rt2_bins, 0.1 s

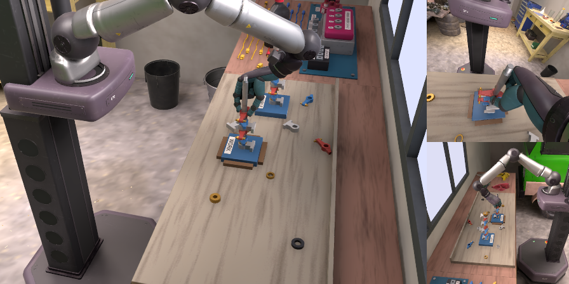R 478 96 169, -14 -34 -93, -93 38 0, 10, tips 16 30 124, 16 64 125, 7 45 63, -10 42 56, -22 42 51. Base. Camera 661 -987 864, -20 78 -59, 97 24 0

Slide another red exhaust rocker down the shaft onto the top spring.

0 128 128 128 128 128 128 159 127 114 129 128 140 127 128 128 128 128 127 130 128 128 129 128 128 128
